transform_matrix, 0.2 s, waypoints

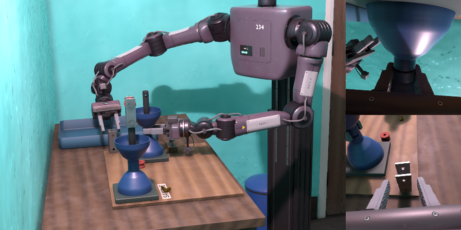R 605 -316 95, 35 70 -62, 89 -45 -1, 48. L 568 -143 118, 68 -74 -2, 74 68 0, 33. Base. Camera 1782 1336 683, -65 -72 -26, -73 68 -3
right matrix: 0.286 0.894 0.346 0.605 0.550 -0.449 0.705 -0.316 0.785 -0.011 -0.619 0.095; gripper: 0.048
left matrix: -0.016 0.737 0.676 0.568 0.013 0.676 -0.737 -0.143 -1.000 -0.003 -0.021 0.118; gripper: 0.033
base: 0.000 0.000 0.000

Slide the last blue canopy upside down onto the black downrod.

right matrix: 0.286 0.894 0.346 0.605 0.549 -0.449 0.705 -0.316 0.785 -0.012 -0.619 0.095
left matrix: -0.004 0.742 0.670 0.568 0.011 0.670 -0.742 -0.143 -1.000 0.004 -0.011 0.118; gripper: 0.023
base: 0.000 0.000 -0.001
